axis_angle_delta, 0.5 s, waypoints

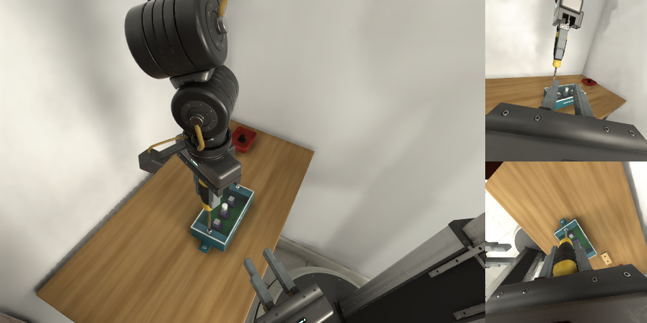R 436 -192 934, 0 0 -100, 56 -83 0, 29. L 355 -72 896, 34 -94 0, -94 -34 0, 28. Camera 450 83 1326, -17 -66 -73, -98 15 10

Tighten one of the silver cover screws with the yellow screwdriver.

right position: -0.2 -0.4 -0.1; rotation: 0.00 0.00 -1.00 65.6; gripper: 0.0
left position: 0.0 0.0 0.0
